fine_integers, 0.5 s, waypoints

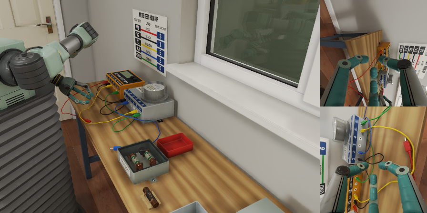R 411 -103 857, 42 -69 -59, -19 58 -80, 29, tips 0 -22 147, 19 11 147, -20 11 146. L 566 302 880, 71 -56 -42, 57 11 82, 28, tips 0 22 146, 19 -11 146, -19 -11 147. Base. Camera -488 -932 1397, 81 39 -45, 43 -90 0
41150,-10262,85682,-5161,25086,-12172,2882,0,-2238,14657,1943,1084,14680,-1970,1108,14615,56576,30245,87986,15668,12634,2847,2805,0,2216,14645,1914,-1098,14622,-1904,-1070,14652,0,0,0

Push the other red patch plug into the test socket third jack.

32121,-11891,81367,-2293,27207,-13879,2842,0,-2198,14690,1938,1084,14684,-2033,1113,14591,56579,30244,88002,15679,12639,2848,2784,0,2150,14669,1878,-1096,14602,-1935,-1024,14661,5,0,2
